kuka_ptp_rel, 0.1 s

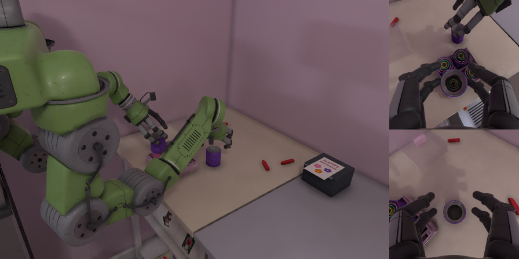R joints -14 -14 75 59 51 -103 96, 590 14 94, 45 45 -77, 70 -71 0, 72, tips 18 -44 146, 18 44 147, -18 44 146, -18 -45 146. L joints 0 -60 81 110 58 -117 107, 423 116 130, 55 -32 -77, -50 -86 0, 50, tips 18 33 147, 18 -33 146, -18 -34 146, -18 34 147. Torso joints 569. Base. Camera -31 -724 654, 51 72 -47, 81 -58 1

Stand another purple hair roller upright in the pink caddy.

R: PTP_REL {A1 -0.11, A2 -0.15, A3 -0.76, A4 0.07, A5 -0.53, A6 1.12, A7 -0.70}
R: GRIP(72.8)
L: PTP_REL {A1 -0.09, A2 0.27, A3 -3.04, A4 0.63, A5 -1.61, A6 2.95, A7 -2.15}
L: GRIP(49.9)
